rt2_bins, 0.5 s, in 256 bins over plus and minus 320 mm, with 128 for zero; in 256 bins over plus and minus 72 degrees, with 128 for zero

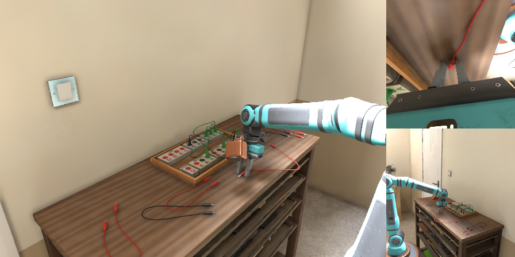R 522 24 15, -7 24 -97, -95 -31 0, 24. Base. Camera -187 695 632, 77 -48 -41, -54 -84 -1

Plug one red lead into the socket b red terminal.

0 129 126 147 164 140 130 199 128 128 128
